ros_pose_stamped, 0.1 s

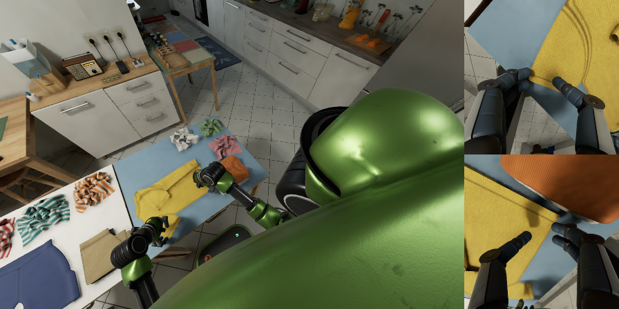R 399 -92 856, 0 0 -100, -83 -55 0, 32, tips 0 -25 145, 12 24 146, -12 24 146. L 321 167 858, 0 -1 -100, 77 -64 0, 34, tips 0 26 145, 12 -25 147, -12 -25 147. Base. Camera 88 -40 1637, 43 -31 -85, -58 -82 0
right_pose: {position: {x: 0.3995, y: -0.0924, z: 0.8560}, orientation: {x: -0.880, y: 0.474, z: 0.000, w: 0.001}}
right_gripper: {position: 0.0316}
right_thumb: {thumb_x: 0.0000, thumb_y: -0.0248, thumb_z: 0.1452}
right_index: {index_x: 0.0115, index_y: 0.0236, index_z: 0.1464}
right_middle: {middle_x: -0.0115, middle_y: 0.0242, middle_z: 0.1464}
left_pose: {position: {x: 0.3211, y: 0.1668, z: 0.8578}, orientation: {x: 0.905, y: 0.426, z: -0.002, w: 0.003}}
left_gripper: {position: 0.0339}
left_thumb: {thumb_x: 0.0000, thumb_y: 0.0260, thumb_z: 0.1452}
left_index: {index_x: 0.0115, index_y: -0.0247, index_z: 0.1465}
left_middle: {middle_x: -0.0115, middle_y: -0.0253, middle_z: 0.1466}
base: {forward: 0.0000, left: 0.0000, turn_left: 0.000}

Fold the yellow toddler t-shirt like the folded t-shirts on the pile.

right_pose: {position: {x: 0.3975, y: -0.0943, z: 0.8438}, orientation: {x: -0.880, y: 0.474, z: -0.001, w: 0.001}}
right_gripper: {position: 0.0315}
right_thumb: {thumb_x: 0.0000, thumb_y: -0.0241, thumb_z: 0.1451}
right_index: {index_x: 0.0115, index_y: 0.0229, index_z: 0.1463}
right_middle: {middle_x: -0.0115, middle_y: 0.0236, middle_z: 0.1464}
left_pose: {position: {x: 0.3180, y: 0.1669, z: 0.8455}, orientation: {x: 0.905, y: 0.426, z: -0.002, w: 0.003}}
left_gripper: {position: 0.0338}
left_thumb: {thumb_x: 0.0000, thumb_y: 0.0261, thumb_z: 0.1451}
left_index: {index_x: 0.0115, index_y: -0.0255, index_z: 0.1464}
left_middle: {middle_x: -0.0115, middle_y: -0.0254, middle_z: 0.1465}
base: {forward: 0.0000, left: 0.0001, turn_left: 0.000}
